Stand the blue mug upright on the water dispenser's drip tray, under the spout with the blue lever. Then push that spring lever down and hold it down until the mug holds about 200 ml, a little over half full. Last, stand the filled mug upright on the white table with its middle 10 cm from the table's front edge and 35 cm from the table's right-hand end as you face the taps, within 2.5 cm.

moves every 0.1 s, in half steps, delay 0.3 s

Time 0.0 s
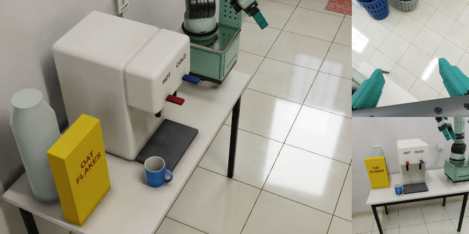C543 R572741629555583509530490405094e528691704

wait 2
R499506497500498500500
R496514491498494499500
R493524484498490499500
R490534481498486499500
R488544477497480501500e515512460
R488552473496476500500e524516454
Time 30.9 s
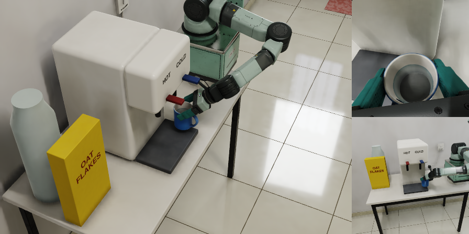C543 R501846626419558507508500600079e604794681

R550510579500532500500e515500538
R542520567500528500500e510504531
R532528553500522500500e506510522
R522532538502516501500
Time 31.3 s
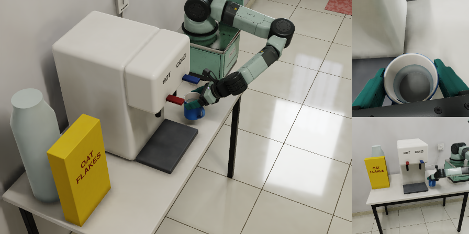C543 R513847645424559528534500594079e608795690

R513530521
R508524511
R504516505500502500500
R502506501
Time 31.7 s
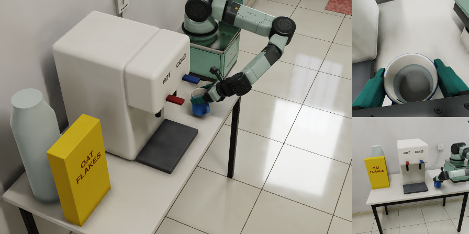C543 R520852657429558540549500587079e610797696

hold
hold
R500502500501500498515
hold
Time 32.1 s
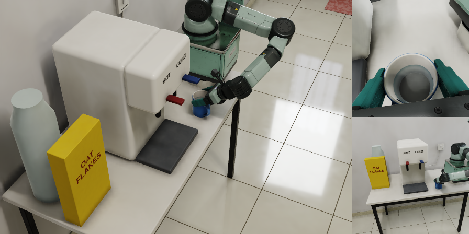C543 R521856658430558541551500586079e610799696

hold
hold
R501496498
R505490496
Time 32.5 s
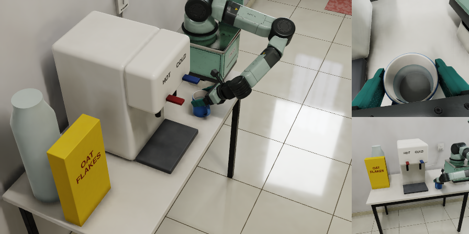C543 R521856658430559541551500586090e610798696

R511478492498500499500e503490506
R519462487e506480506
R525448480499500497500e506464501
R530436471497500494500e505452496
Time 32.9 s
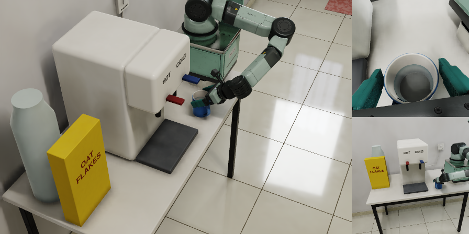C543 R522855658430559541551500586094e610798696

R530428467495500493500e504444493
R530426464495500493500e500442488
R526432462496500491500e496446486
R520444468496500491500e496454486
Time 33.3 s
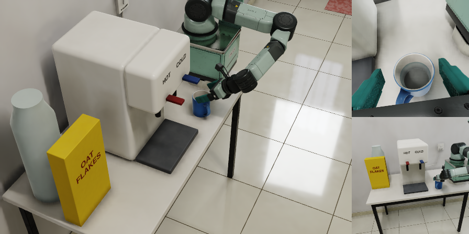C543 R527844653432561540551500586094e611790696

R515460477495500493500
R511476485496500495500
R505486491
hold
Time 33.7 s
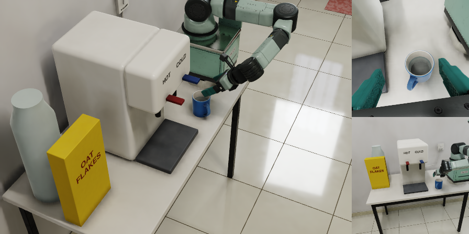C543 R533830646436567538551500586094e610779693

hold
R500500500
hold
hold
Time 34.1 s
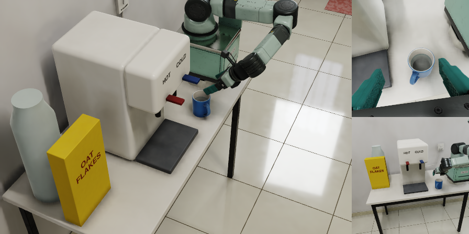C543 R534826643438569536551500586094e610775693

hold
hold
hold
hold
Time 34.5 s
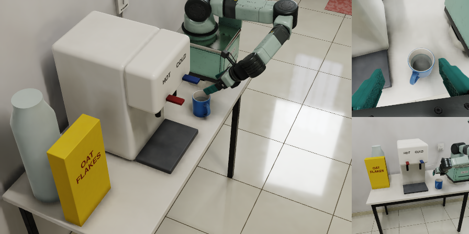C543 R534826643438569536551500586094e610775693

hold
hold
hold
hold
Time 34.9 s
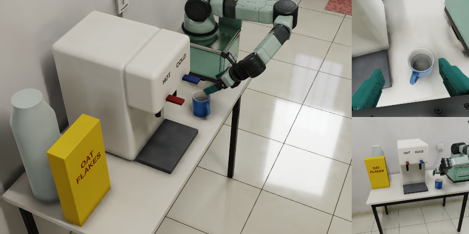C543 R534826643438569536551500586094e610775693

hold
hold
hold
hold
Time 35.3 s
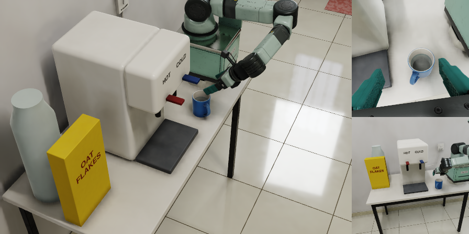C543 R534826643438569536551500586094e610775693

hold
hold
hold
hold
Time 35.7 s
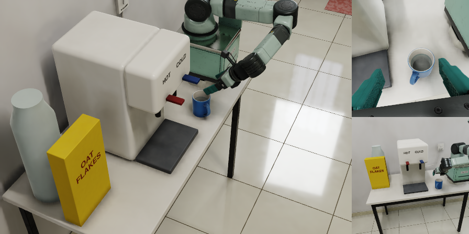C543 R534826643438569536551500586094e610775693

done
